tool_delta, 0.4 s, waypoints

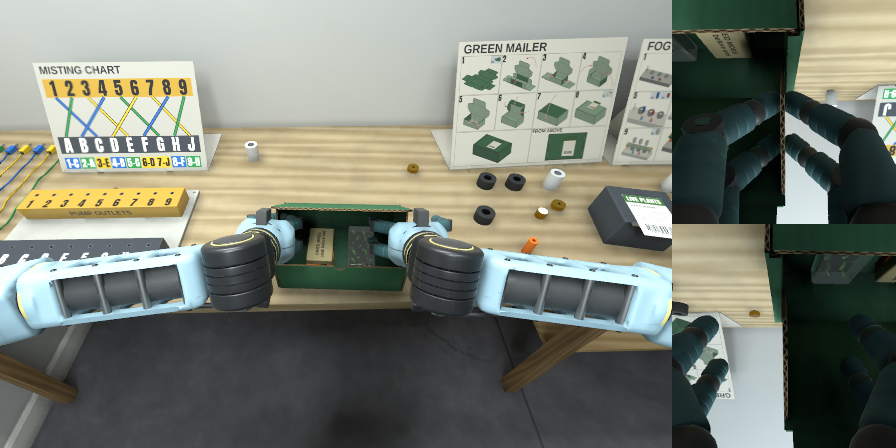R 118 428 362, 1 61 79, -100 1 1, 92, tips 19 -54 131, 19 54 131, -19 54 131, -19 -53 131. L -99 428 368, 2 61 79, -100 -2 5, 0, tips 19 6 130, 19 -8 130, -19 -7 131, -19 6 130. Base. Head 0 48. Camera 558, 0 75 66, 100 0 0

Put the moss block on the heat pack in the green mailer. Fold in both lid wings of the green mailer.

R504497474505505498501t500500500i500500500m500500500r500500500 L500500500500500500500t500489495i500518490m500517491r500482490 B500500500 E500499
